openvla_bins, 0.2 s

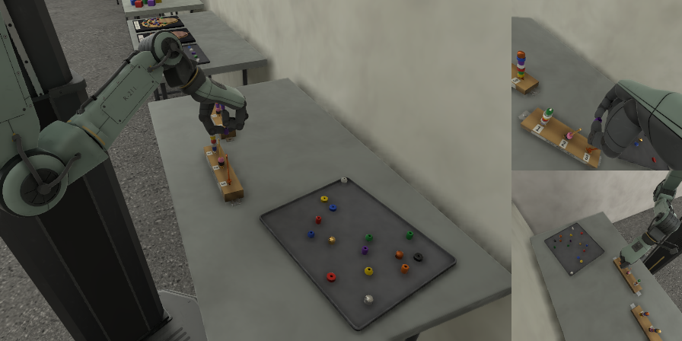R -72 -94 872, 4 79 61, 94 -23 25, 0, tips 22 41 129, 24 68 131, 8 53 78, -13 50 70. Base. Camera 594, -3 -79 -61

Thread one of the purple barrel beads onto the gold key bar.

116 132 137 127 127 127 1 128 128 128 128 128 128 128 128 128 128 128 128 128 128 128
